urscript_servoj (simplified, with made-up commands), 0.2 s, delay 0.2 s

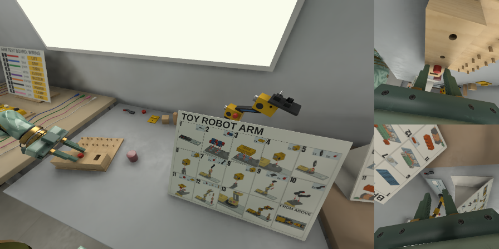R joints 62 111 -48 119 -67 49 81, 477 -420 218, 56 40 -72, -82 18 -55, 27. L joints 92 103 -99 86 -67 89 45, 361 528 65, 17 -65 -74, 97 26 0, 33. Torso joints 168. Base. Head 18 42. Camera 227 26 485, 70 23 -67, 32 -95 0
right: servoj([1.0771, 1.9443, -0.8390, 2.0837, -1.1655, 0.8565, 1.4092])
right: rq_move(192)
left: servoj([1.6035, 1.8029, -1.7264, 1.5075, -1.1671, 1.5592, 0.7873])
left: rq_move(179)
set_torso([0.168])
set_base([0.000, 0.000, 0.0000])
set_head([0.3207, 0.7384])

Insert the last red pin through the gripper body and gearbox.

left: servoj([1.6027, 1.8008, -1.7269, 1.5054, -1.1662, 1.5586, 0.7868])
left: rq_move(193)
set_base([0.000, 0.000, -0.0001])
set_head([0.3227, 0.7386])
